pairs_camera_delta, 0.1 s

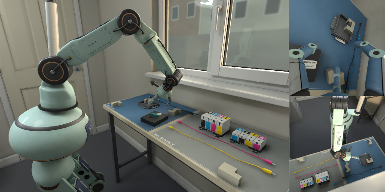R 97 24 1070, -24 49 84, 83 -34 43, 100, tips 0 -58 147, 50 29 147, -51 29 147. Base. Camera 458, -3 -95 -31

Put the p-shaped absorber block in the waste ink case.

position x=+18 y=+15 z=-46 rotation rx=-0.3 ry=+6.2 rz=+3.6 grip=+1 thumb thumb_x=+0 thumb_y=+0 thumb_z=+0 index index_x=+0 index_y=+0 index_z=+0 middle middle_x=+0 middle_y=+0 middle_z=+0 | base forward=+0 left=+0 turn_left=+0.0
